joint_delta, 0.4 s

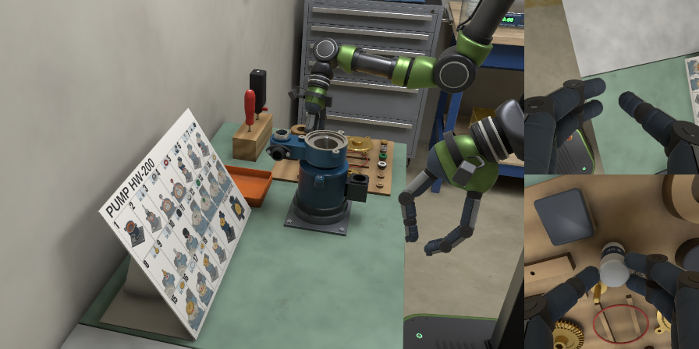R joints 20 11 84 40 -93 93, 530 -306 59, 0 0 -100, -33 -94 0, 22, tips 0 -19 146, 12 20 147, -12 20 147. L joints 49 -6 138 43 -92 115, 399 457 293, 34 25 -91, 87 -45 20, 13, tips 0 15 145, 12 -14 147, -12 -15 147. Torso joints 723. Base. Camera 590 1042 740, 5 -85 -52, -100 -7 2

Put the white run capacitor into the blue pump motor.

R500500507500494504484t500509497i500493498m500493498 L500500500500500500499t500499499i500500500m500500500 B500500500
